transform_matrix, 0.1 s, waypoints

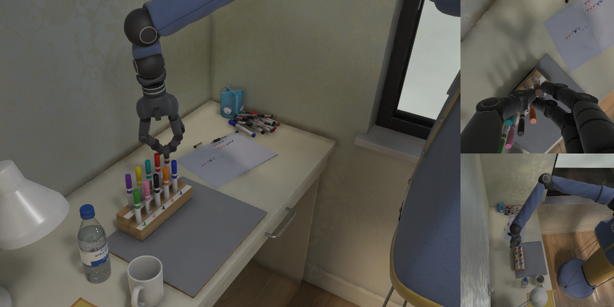R 841 -242 180, -6 -10 -99, -80 -59 10, 0, tips 0 -13 175, 15 15 178, -15 1 175. Base. Camera 151 670 922, 39 -74 -56, -87 -48 3
matrix: 0.600 -0.798 -0.056 0.841 -0.799 -0.593 -0.101 -0.242 0.047 0.105 -0.993 0.180; gripper: 0.000; thumb: 0.000 -0.013 0.175; index: 0.015 0.015 0.178; middle: -0.015 0.001 0.175
base: 0.000 0.000 0.000

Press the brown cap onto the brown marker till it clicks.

matrix: 0.600 -0.798 -0.054 0.841 -0.798 -0.594 -0.101 -0.242 0.048 0.104 -0.993 0.176; thumb: 0.000 -0.011 0.174; index: 0.015 0.011 0.177; middle: -0.015 -0.001 0.174
